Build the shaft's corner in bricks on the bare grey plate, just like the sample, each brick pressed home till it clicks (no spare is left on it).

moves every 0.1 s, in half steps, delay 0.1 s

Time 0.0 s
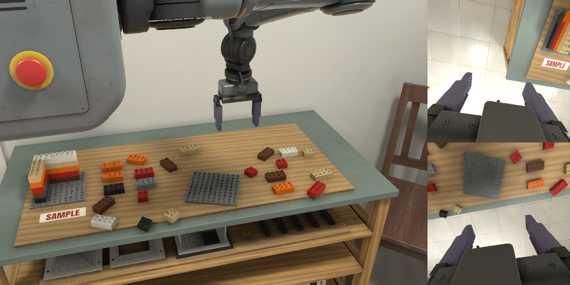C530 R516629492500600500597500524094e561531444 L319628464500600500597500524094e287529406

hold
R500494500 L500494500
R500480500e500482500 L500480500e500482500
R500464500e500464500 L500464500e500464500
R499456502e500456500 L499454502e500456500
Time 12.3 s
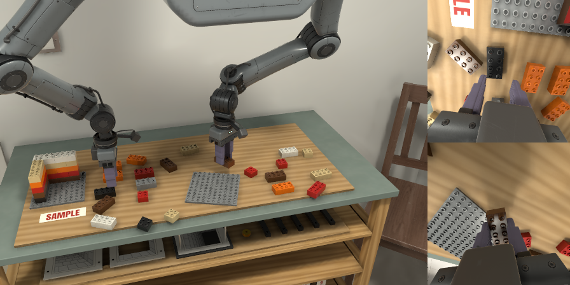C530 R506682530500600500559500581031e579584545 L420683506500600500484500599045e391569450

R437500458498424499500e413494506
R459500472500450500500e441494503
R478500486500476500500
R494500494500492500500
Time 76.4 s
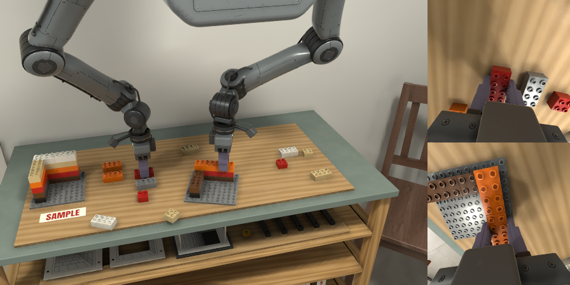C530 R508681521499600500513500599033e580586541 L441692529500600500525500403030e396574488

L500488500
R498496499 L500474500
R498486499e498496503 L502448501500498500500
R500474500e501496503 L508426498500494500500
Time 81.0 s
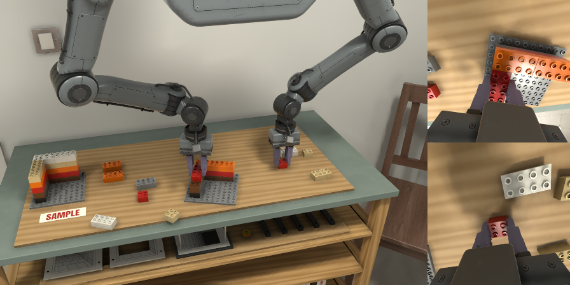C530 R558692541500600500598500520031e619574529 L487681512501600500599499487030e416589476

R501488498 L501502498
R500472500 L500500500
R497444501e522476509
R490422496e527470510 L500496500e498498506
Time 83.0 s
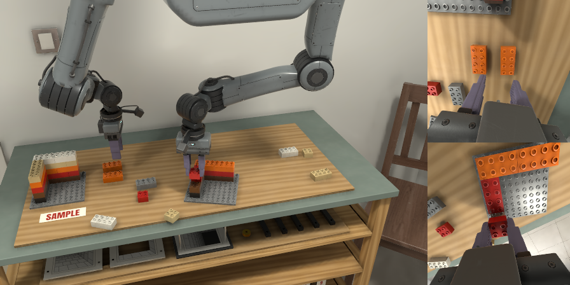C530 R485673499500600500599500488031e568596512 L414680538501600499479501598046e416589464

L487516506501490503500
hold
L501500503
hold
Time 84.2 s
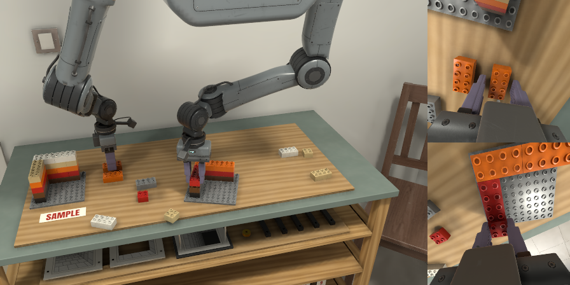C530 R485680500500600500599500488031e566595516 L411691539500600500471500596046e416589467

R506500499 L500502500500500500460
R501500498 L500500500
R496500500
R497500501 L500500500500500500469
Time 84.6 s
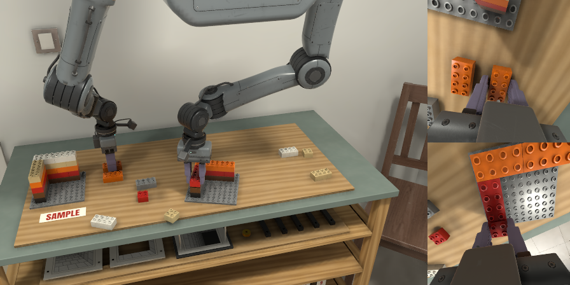C530 R486680500500600500599500488031e567595516 L411692539500600500471500596031e416589467

R504502500
R506512499
R504520500
R504518500
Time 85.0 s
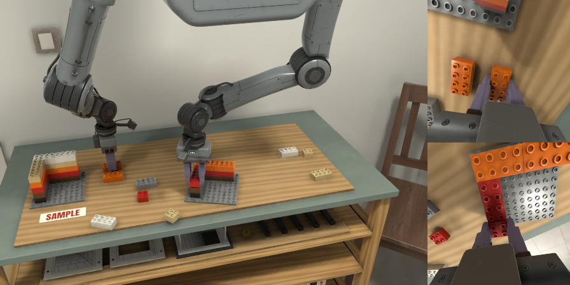C530 R485681499499600500599501488031e566595516 L411692539500600500471500596030e416589467

hold
hold
R503508499501502498516
R500502500
hold
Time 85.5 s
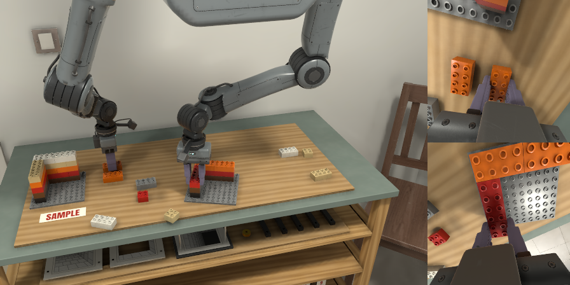C530 R485681499500600500599500487037e566595516 L411692539500600500471500596030e416589467

R500500500500500500500 L498498499
L500486500
R500496500 L502468501
R500484500 L507436500500504500500
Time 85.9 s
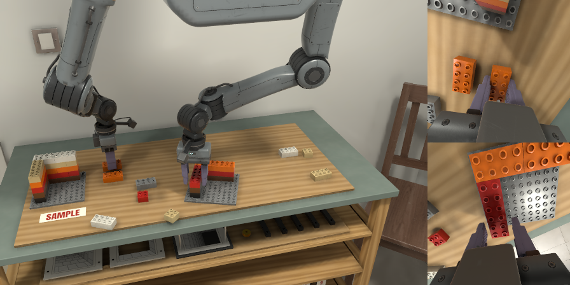C530 R485681500500600500599500487047e566595516 L411689539500600500471500596030e416589467

R500474500 L517410496501512498500e541514469
R502478501 L546412487500536500500e558518468
R509486501500502500500 L584428475499562502500e557516474
R532492506500510500500e531500500 L618456471499586502500
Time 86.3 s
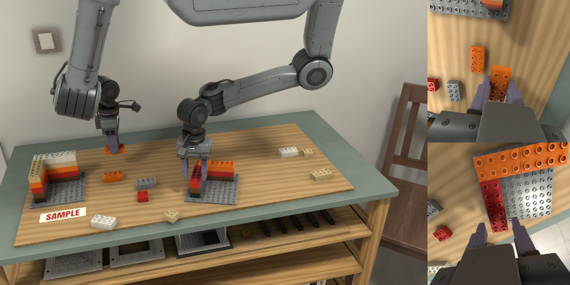C530 R486676500500600500599500487047e569596514 L422670536500600501498499600030e426592458

R560498514500518500500e559496504 L637484466498602499500
R598502524500528500500e597488504 L648498464498608499500
R627502531500538500500e624478505 L651502463498610499500
R642500533500542500500e636464499 L652502462499610497500
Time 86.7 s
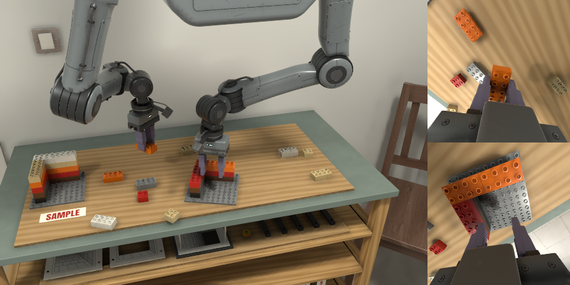C530 R502676503500600500595500470047e582594515 L449667529499600500563501578030e424591456

R644500534500542500500e636452491 L647502463499608497500
R642500533500544500500e629440480 L634502464498600499500
R643500536500544500500e618432475 L616502470498586499500
R644502534500542500500e607426478 L579500479498558499500
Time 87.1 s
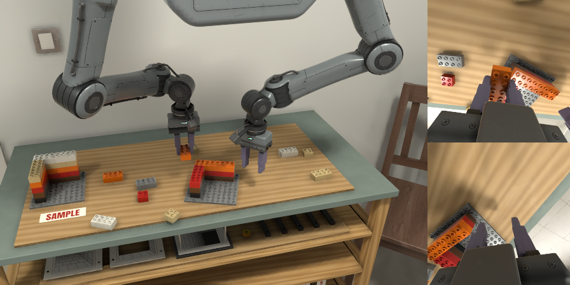C530 R539675512500600500578500437047e618580511 L483668521500600500600500502030e424592468

R641502535500542500500e594422472 L540502490500530500500
R639500534500542500500e582420476 L512502496500512500500
R639504534501542498500e569422480 L501500498
R629516532501538498500e548440481
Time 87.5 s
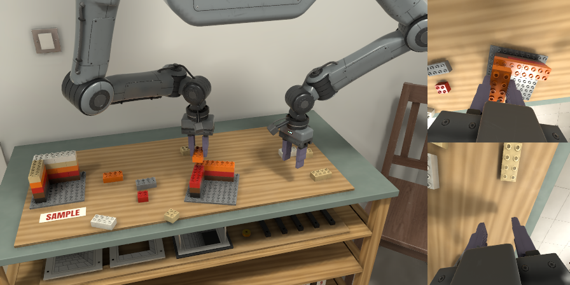C530 R566676519500600500556500417047e633567507 L488668519500600500599500488030e425593472

R612530526500534500500e528464468
R574536518502522501500e506490461
R536530506500512500500e494508465
R512518503e491510480
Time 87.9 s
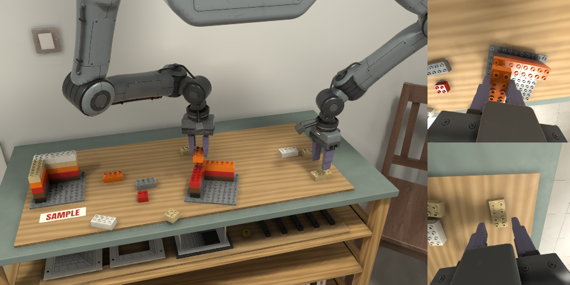C530 R588682524500600500536500407047e639559499 L488668519500600500599500488030e426593471

hold
R500500500
hold
L500500500
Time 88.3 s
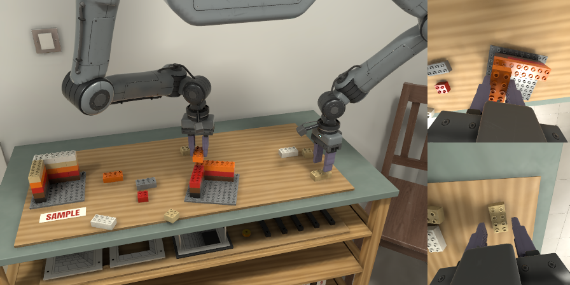C530 R588683524500600500536500407047e639559498 L488668519500600500599500488030e425592472

hold
hold
R497500501
hold
hold
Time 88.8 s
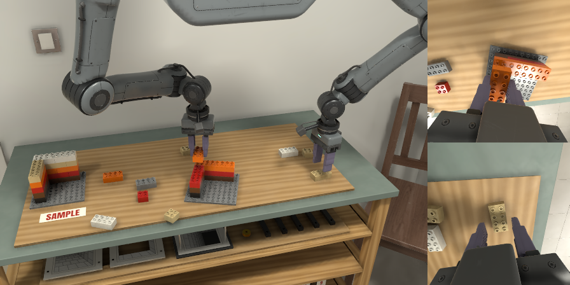C530 R588683524500600500536500407047e639559498 L488668519500600500599500488030e426592472

hold
R503512499500502500500 L499518502
R503526499500504500500 L499534502
R501532498 L499534502
R500530500 L500526500
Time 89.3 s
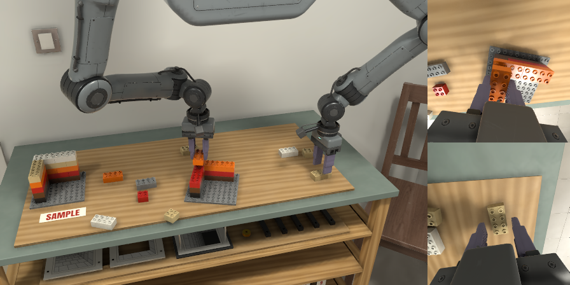C530 R588686524500600500535500406047e637561497 L488672520499600500599501488030e423592474

R502524501 L498514499
R500516500500500500460
R501508498500500500460 L499502497
R500502500500500500460 L503502499500500500500
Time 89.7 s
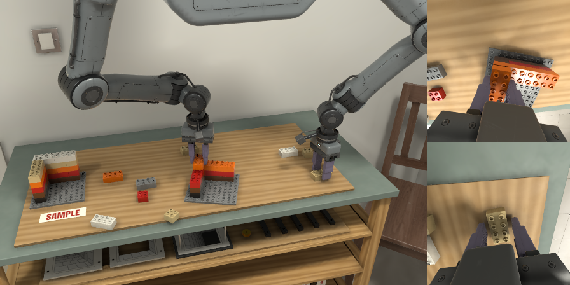C530 R588691524500600500535500406047e635565496 L488675520500600500599500488030e422591476

L502502501
L500502504
R502500501500500500465 L496502502
L496504500
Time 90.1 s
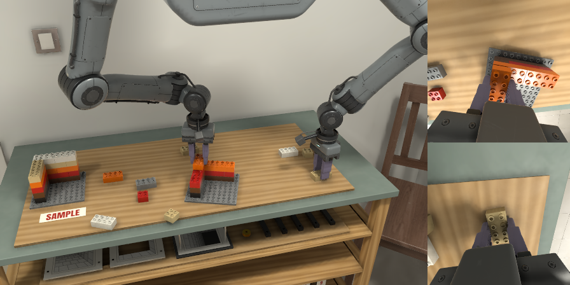C530 R588692524500600500535500406031e634565496 L488675520500600500599500488030e422591476

R500500500 L495516497
L496526495
L496526495
hold
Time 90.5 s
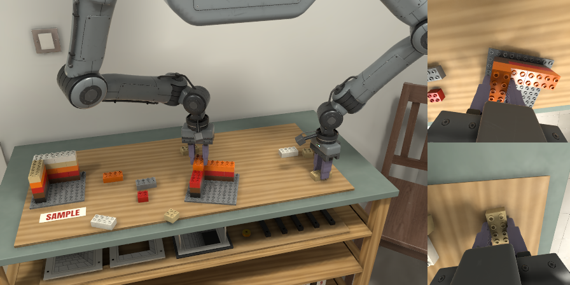C530 R588692524500600500535500406031e634565496 L488676520500600501599500488031e421590477

hold
L494520494
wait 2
L494522494
L493526493
hold
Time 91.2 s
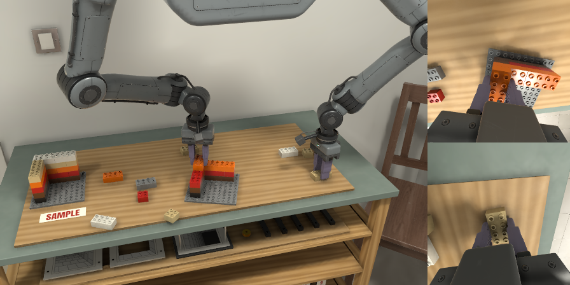C530 R588692524500600500535500406031e634565496 L488676520501600501599500488031e421590477

hold
hold
R500486500 L496512495499500502515
R498468499 L498504499
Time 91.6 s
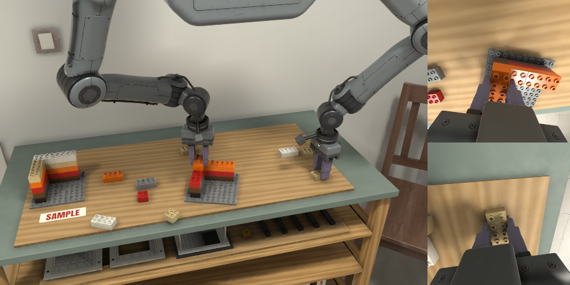C530 R588691524500600500535500406031e634565496 L488677520501600501599499488030e420590477

R495440497500498500500e524466484 L498502499
R489414498500490500500e526460469 L498500499
R465410499500468500500e523466491
R436422500500444500500 L500496500
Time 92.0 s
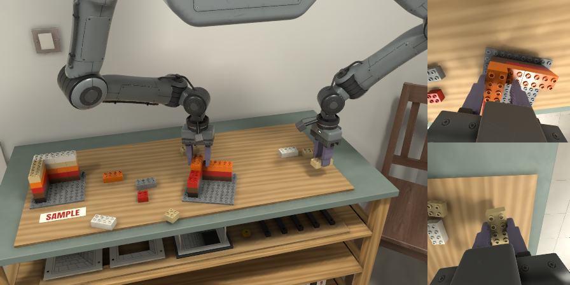C530 R585674523500600500545500411031e640557493 L488677519500600500599500488046e421591477

R407452500500422500500 L499484502
R390484499500404500500 L500472500
R380498495500396500500 L494466498500496500500
R379500497500396500500e434576544 L486468500500490500500
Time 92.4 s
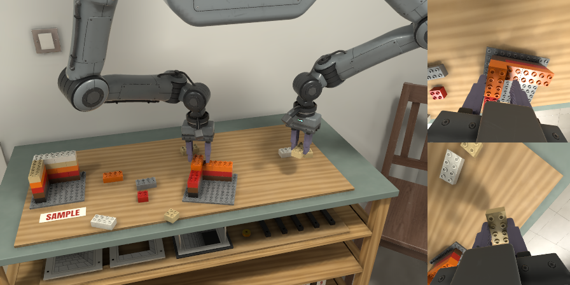C530 R565668523500600500587500451031e637563498 L488672519500600500599500488046e422591475

R381500498500396500500e424574549 L457482504500468500500e496500465
R382500499500396500500e411572548 L424496504499442502500e478492453
R379502497497396501500e398568544 L391500504499418502500e469484433
R382502496498396499500 L371500506500400500500e473480424
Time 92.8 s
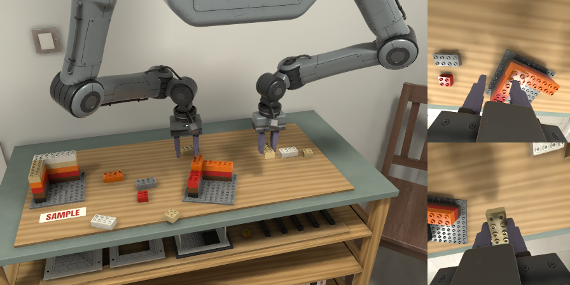C530 R535668523500600500592500539031e614583511 L472669521500600500595500530046e419590462

R381500498500396500500 L361500507500394500500e484482428
R383500497500398500500 L360502508500394500500
R395500497500406500500 L362510509500394500500
R409500497500420500500 L363522508502394501500
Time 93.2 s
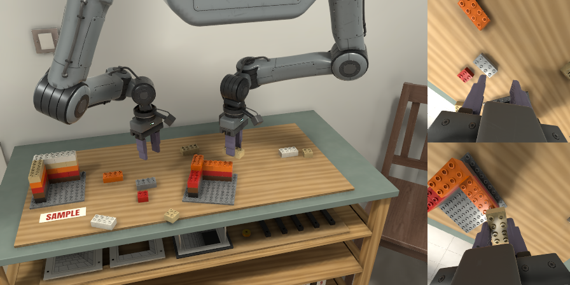C530 R512668522500600500545500589031e594591519 L444669522500600499551500586046e418588451

R442500499498448499500 L374546508502402501500e500498488
R469502500498474499500 L390566506500416500500e494500506
R490502501500490500500 L427556506501446503500
L466534505501472503500
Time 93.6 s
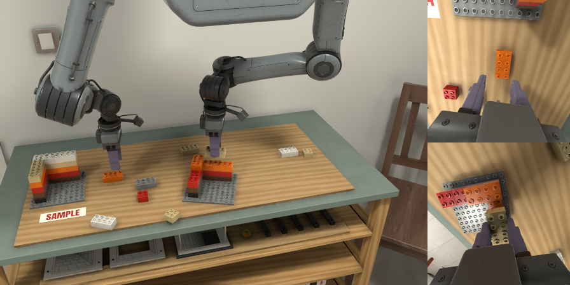C530 R501668522500600500511500599031e578593525 L417681523500600500482500598046e419588448

L488516504
L496506502
hold
hold
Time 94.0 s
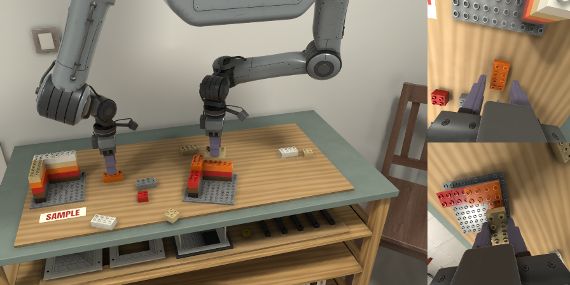C530 R501668522500600500512500599031e578593525 L415683523500600500477500597046e419588449

hold
hold
R497502498 L497512501
R492506497 L497526501
R491518499 L498530499
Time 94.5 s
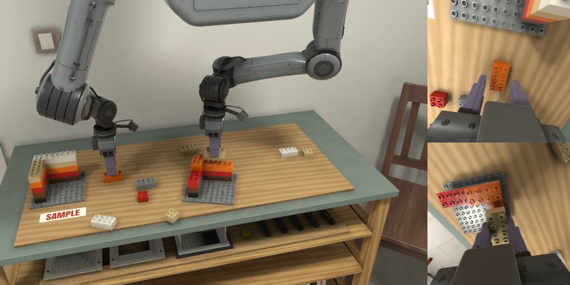C530 R501668522500600500512500599031e578593525 L415685523500600500477500597046e419588449

R493528500 L500528500
R493528500 L502524501
R492522502 L500518500500498500460
R496514500 L500508500500500500460
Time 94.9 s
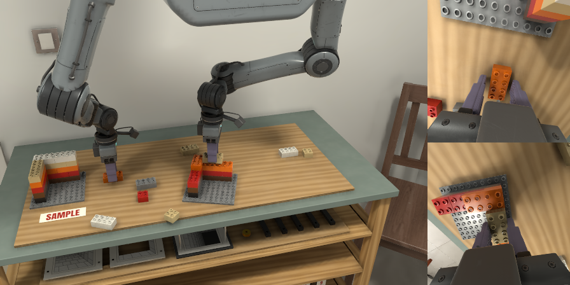C530 R499674522500600500512500599031e576592529 L415692523500600500477500597046e419588451

R502506497 L500502500500500500460
R504502500
R502502504 L500500500500500500460
R502502501
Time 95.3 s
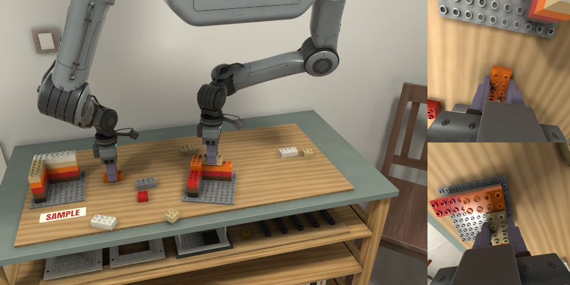C530 R499675522500600500512500599031e576591529 L415692523500600500477500597031e419588452

R500504496
R501502498
R502504501
R504516500
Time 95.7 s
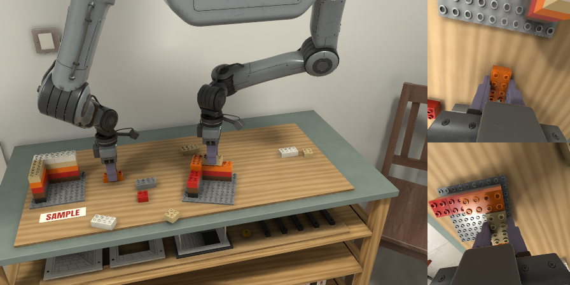C530 R499675522500600500512500599031e576591530 L415692523500600500477500597030e419588452

R507526500
R507526500
hold
hold
R506512499501502498515 L500486500
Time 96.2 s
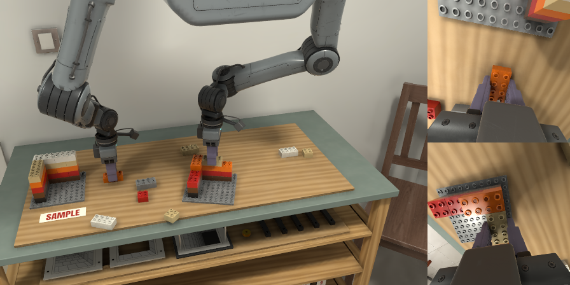C530 R499676522499600500512500599031e577591530 L415692524500600500477500597030e419588452

R503504499 L501468498
R503502499 L507438497501502498500e502496478
R500500500 L515414495500510500500
L538410489500534500500
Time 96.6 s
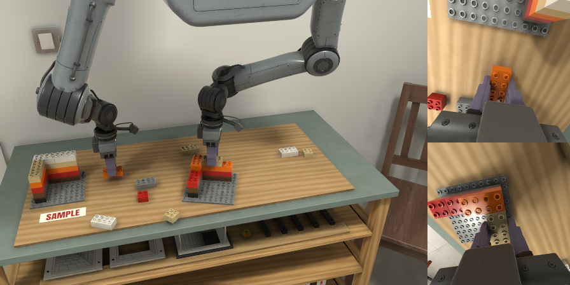C530 R499676522500600500512500599042e577591530 L416684523500600500478500597030e419588448

R500496500e497498505 L571422478498558499500
R503484499 L603454468497582501500
R502472501 L625484463500600500500e467480489
R503476499 L636498458500606500500e453480503
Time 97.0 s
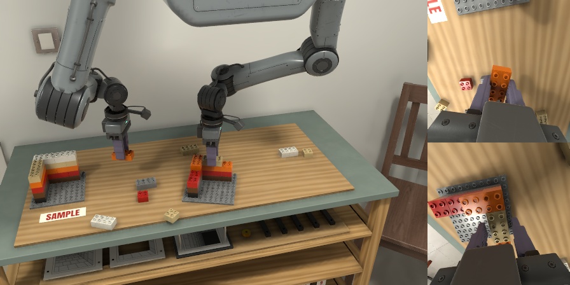C530 R499675522500600500512500599046e576592530 L430668519499600500519500598030e420587443

R507486504 L636500458498608499500e459488524
R533492516500496500500 L634500460499608497500e471498546
R564498529500494500500 L632502460499606497500e484508559
R599502542500494500500 L623502462500598500500e500516567
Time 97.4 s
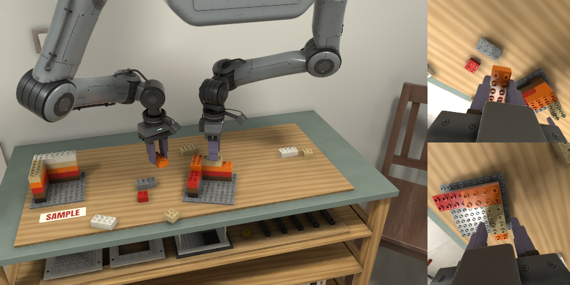C530 R502671523500600500511500599046e579591529 L460667510500600500585500552030e412584448

R626502551498492499500 L606500468500582500500e514518563
R638500559498490499500 L571502478498554499500
R637500561500492500500 L535502489498528499500
R636500558500492500500 L511502493498512499500
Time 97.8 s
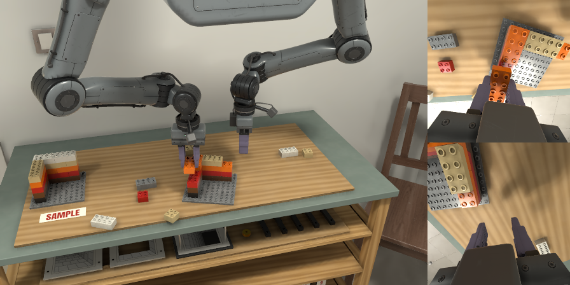C530 R532671536500600500504500600046e609578536 L483668503500600500600500491030e414588461

R639500557500490500500
R638504559500490500500
R636512558500492500500
R625538553500492500500 L500500500
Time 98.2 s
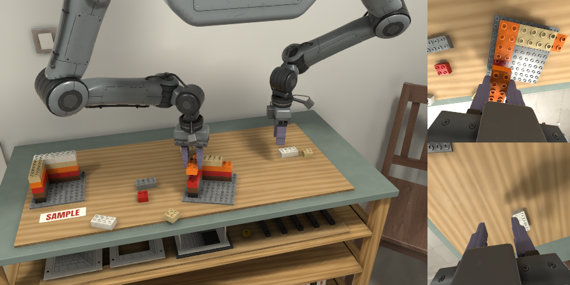C530 R563671549500600500497500600046e629560536 L484668502500600500599500488030e414588461

R609558548500492500500
R572552532
R537534516502498501500e498500503
R513518506
